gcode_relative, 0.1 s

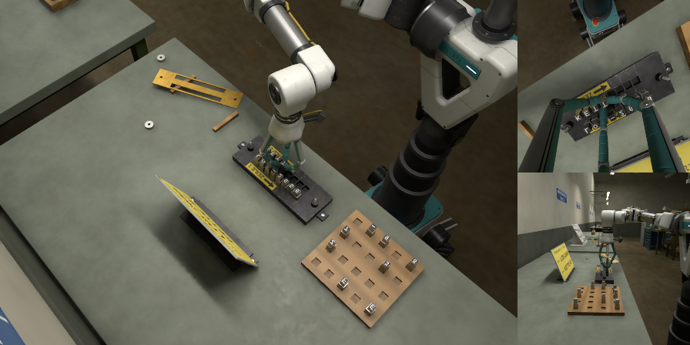R 456 -125 51, 0 0 -100, 77 64 0, 12, tips 0 -12 199, 10 6 199, -11 6 199. Base. Camera 878 383 1090, -29 -43 -85, -83 56 0

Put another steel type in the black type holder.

G91 G1 X0.0 Y0.0 Z0.0 A0.0 B0.0 C0.0 S13.4
M100 (thumb) 0.0 -4.7 1.2
M100 (index) 4.8 2.6 1.2
M100 (middle) -5.2 4.1 1.6
